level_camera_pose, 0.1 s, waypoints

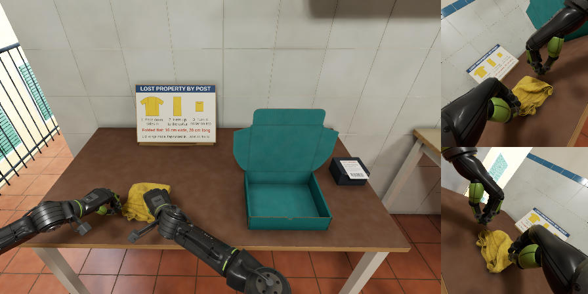R -246 678 557, -26 86 43, -45 -51 74, 0, tips 15 41 125, 21 52 126, 4 50 125, -13 51 122, -28 53 109. L -368 678 550, 19 93 32, -45 37 -81, 0, tips 15 -40 124, 21 -52 126, 4 -51 125, -13 -51 122, -28 -52 109. Base. Camera 1572, 0 60 80, 100 1 0
R438669389474586543455449574000t500500500i500500500m500500500r500500500l500500500 L408670388519593532455537419000t500500500i500500500m500500500r500500500l500500500 B500500500

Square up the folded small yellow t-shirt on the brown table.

Rt502523489i498487494m501494496r500501500l500502500 L408669387519593533455538419000t503481491i499512495m500505497r500499500l500499500 B521500499
